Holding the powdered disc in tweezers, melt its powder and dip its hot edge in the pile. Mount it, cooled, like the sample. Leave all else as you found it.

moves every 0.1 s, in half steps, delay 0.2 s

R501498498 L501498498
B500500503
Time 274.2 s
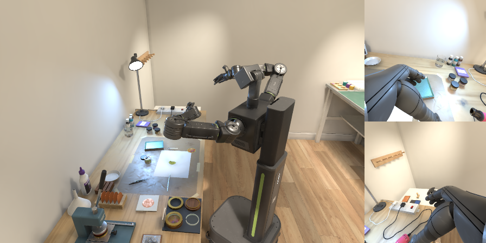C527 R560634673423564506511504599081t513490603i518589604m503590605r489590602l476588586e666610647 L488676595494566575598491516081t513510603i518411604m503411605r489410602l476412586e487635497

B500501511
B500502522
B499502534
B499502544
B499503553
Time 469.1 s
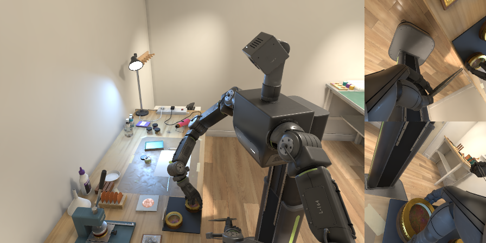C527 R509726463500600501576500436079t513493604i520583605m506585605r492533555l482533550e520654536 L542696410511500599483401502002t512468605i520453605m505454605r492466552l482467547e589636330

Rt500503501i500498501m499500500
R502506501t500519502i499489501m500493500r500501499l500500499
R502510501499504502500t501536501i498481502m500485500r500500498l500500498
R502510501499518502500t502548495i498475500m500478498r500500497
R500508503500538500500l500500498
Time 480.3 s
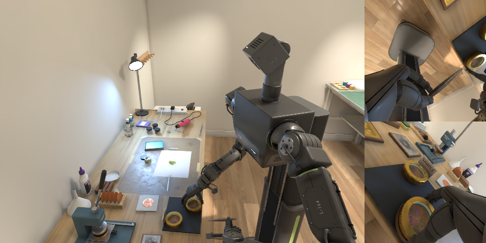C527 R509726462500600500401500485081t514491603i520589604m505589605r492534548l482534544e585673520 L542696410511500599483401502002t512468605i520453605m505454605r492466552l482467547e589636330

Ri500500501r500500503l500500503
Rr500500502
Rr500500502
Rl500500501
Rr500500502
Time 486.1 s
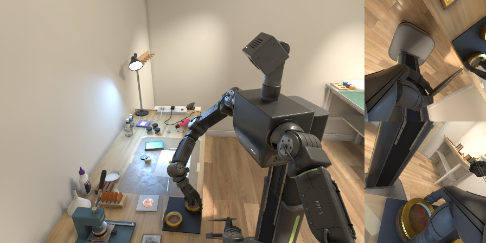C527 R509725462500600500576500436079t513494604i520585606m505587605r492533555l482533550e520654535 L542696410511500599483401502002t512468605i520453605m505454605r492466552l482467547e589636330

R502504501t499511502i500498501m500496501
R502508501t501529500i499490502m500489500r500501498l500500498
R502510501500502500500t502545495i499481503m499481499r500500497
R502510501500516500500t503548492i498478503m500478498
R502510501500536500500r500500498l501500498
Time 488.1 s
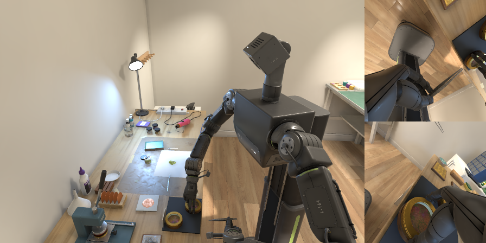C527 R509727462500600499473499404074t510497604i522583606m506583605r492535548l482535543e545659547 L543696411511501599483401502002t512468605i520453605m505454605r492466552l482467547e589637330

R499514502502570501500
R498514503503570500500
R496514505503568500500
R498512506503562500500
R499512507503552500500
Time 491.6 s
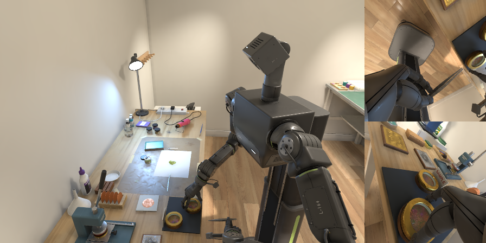C527 R509724462500600500413500450081t512490603i519587605m506590605r492534555l482533550e577671531 L542696410511500599483401502002t512468605i520453605m505454605r492466552l482467547e589637330

R498480503500454500500i501502499
R499490502500436500500
R499496502500414500500
R500500503500400500500
R499500504498392499500
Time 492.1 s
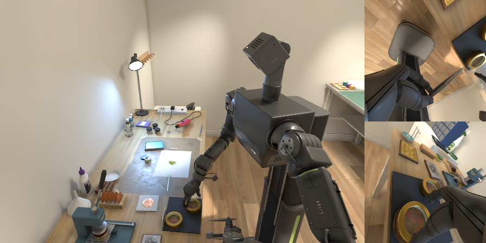C527 R508721462499600501444500417081t512490603i520589604m506590605r492533556l482533550e561665543 L542696410511500599483401502002t512468605i520453605m505454605r492466552l482467547e589637330

R499500507498392499500
R498498506498392499500e383452497
R499498504498390499500
R500496500498388499500
R501496498500390497500
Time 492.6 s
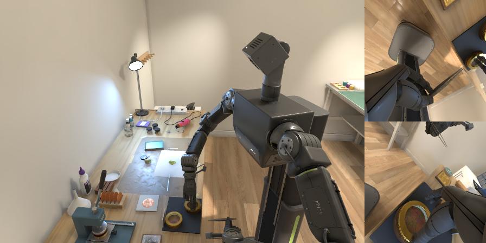C527 R508721463499600501516501401081t512490603i520589604m506590605r492533556l482533550e533653548 L542696410511501599483401502002t512468605i520453605m505454605r492466552l482467547e589636330

R501496498500404497500
R501500498500422497500
R501510498500450500500
R500520500500476500500
R502524501
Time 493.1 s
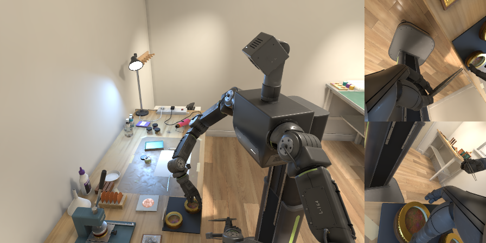C527 R508721462500600500575500433081t512490603i520589604m506590605r492533556l482533550e521653537 L542696410511500599483401502002t512468605i520453605m505454605r492466552l482467547e589636330

R502524501
hold
hold
hold
R502500501
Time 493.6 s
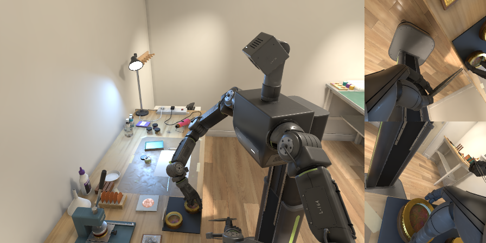C527 R508726462500600500577500436081t512490603i520589604m506590605r492533556l482533550e521655535 L542696410511500599483401502002t512468605i520453605m505454605r492466552l482467547e589636330

hold
R502500501t500504501i500493501m499496500
R501500498t500506501i500491501m499494500
R501500496t500506501i500492501m500494500
R500500497t500502501i500499500m500494500
Rt500499501m500494501
Rt500506502i499494501m500496500
Rt500523504i499485502m500489501r500500498l500500498
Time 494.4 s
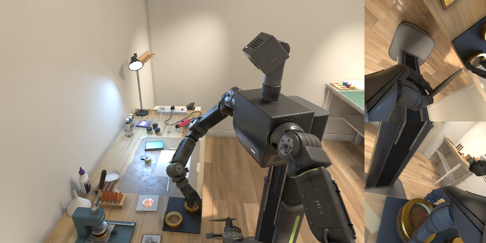C527 R508726462500600500577500436079t513492603i520584605m505584605r492533556l482533550e521655535 L542696410511500599483401502002t512468605i520453605m505454605r492466552l482467547e589636330

R500504500t500540501i498477501m500481499
R502510501t501545498i498475500m500478498r500500497l501500498
R502514501500508500500t501546498i498474499m499477497l501501498
R502518501500516500500r500500498
R500520500500526500500t501545498r500500498l500500498
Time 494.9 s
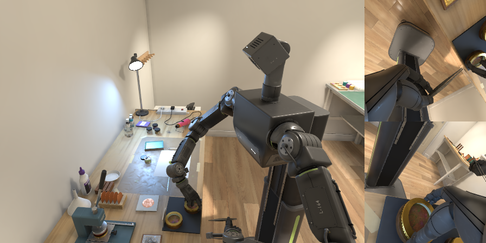C527 R508726462500600500575500434074t512494605i521581605m505581605r492533553l482533547e521655534 L543696411511500599483401502002t512468605i520453605m505454605r492466552l482467547e589636330

R499520502500534500500t503546498r500500498l500500498
R499522502500542500500
R499522502500546500500t506546498r500500498l500500498
R499522502500548500500
R499520502500550500500
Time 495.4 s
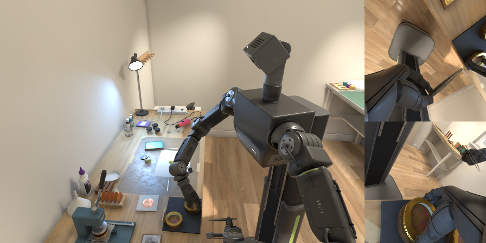C527 R508727462500600500555500416073t503495603i524580605m505581605r492533550l482534545e525656538 L543696411511501599483401502002t512468605i520453605m505454605r492466552l482467547e589637330

R499520502500552500500t511545499i494476500m499478498r500501498l500501499
R499520502500548500500
R499520502500534500500
R499518502500520500500t515544500r500501499l500501499
R499510502
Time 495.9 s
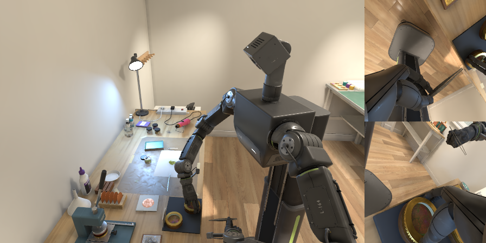C527 R508727461500600499527499404072t495496602i525579605m508582605r492534548l482534543e531656543 L543696411511501599483401502002t512468605i520453605m505454605r492466552l482467547e589637330

R498502503
hold
R500504503t515544500r499501500
R503504502
R505504504500502500500t511544499i496476499
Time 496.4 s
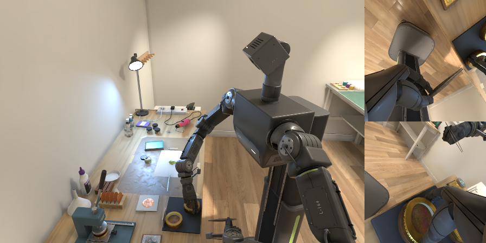C527 R507727461500600500525500403073t498496603i523580605m506582605r492535547l482535543e531656544 L542696410511500599483401502002t512468605i520453605m505454605r492466552l482467547e589637330

hold
R503504502
Rt507533502i497482500m500483499
Rt502511502i499494501m500494500
Rt500499500i500501500m500501500
R503502502t501499500i500501500m500501500
Rt501499500i500502500m500502500
Rt501499500i500502500m500502500
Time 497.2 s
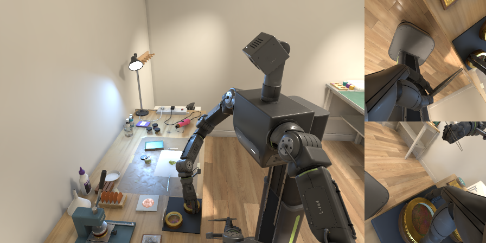C527 R508727462500600500524500403079t497493602i523583605m506585605r491536547l482535542e531656544 L542696410511500599483401502002t512468605i520453605m505454605r492466552l482467547e589636330

Rt503498500i499503500m500506500r500499501l500500501
Rt510497501i498505499r500499504
Rt512497501i498505499r500499503l501498504
Rt510498501m500501500r500499506l501498505
Rt506499501
Rt504500500i499500500
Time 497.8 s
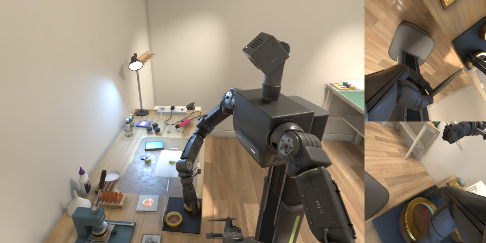C527 R508727462500600500524500403081t509489603i521589604m506590605r491534552l482533547e532656544 L542696410511500599483401502002t512468605i520453605m505454605r492466552l482467547e589636330

Rr500500502l500500501
Rl500500501
Rt501501501l500500501
Rl500500501
hold
hold
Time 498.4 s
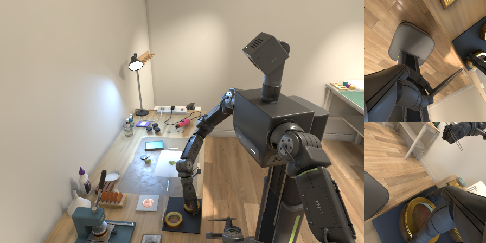C527 R508727462500600500524500403081t512489603i520589604m506590605r491534555l482533549e532656544 L542696410511500599483401502002t512468605i520453605m505454605r492466552l482467547e589636330

Rl501500501
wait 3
R502498501
R502496501
R502494501
R500486500
R502476501
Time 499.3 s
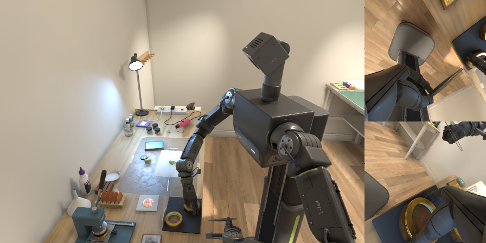C527 R508727462500600500524500403081t513490603i520589604m506590605r491534555l482533550e531656544 L542696410511500599483401502002t512468605i520453605m505454605r492466552l482467547e589636330

R502462501
R502454501500502500500
R500454500498510499500
R500460500496518499500
R499462502493530499500
